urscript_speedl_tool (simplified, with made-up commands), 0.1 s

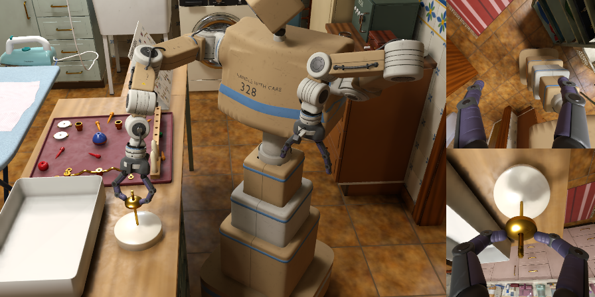R -285 956 1064, -12 93 -35, 95 0 -31, 42, tips 0 -30 131, 0 29 132. L 234 854 1122, 0 100 0, -84 0 54, 126, tips 0 75 146, 0 -74 147. Base. Camera 1894, -1 58 81, 100 1 0

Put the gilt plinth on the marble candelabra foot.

right: speedl(in_tool([0.062, -0.002, 0.146, 0.00, 0.00, 0.00]), a=5)
right: rq_move(201)
right: set_thumb([0.000, 0.000, 0.000])
right: set_index([0.000, 0.000, 0.000])
left: speedl(in_tool([0.000, 0.000, 0.000, 0.00, 0.00, 0.00]), a=5)
left: rq_move(0)
left: set_thumb([0.000, 0.000, 0.000])
left: set_index([0.000, 0.000, 0.000])
set_base([0.000, 0.000, 0.00])
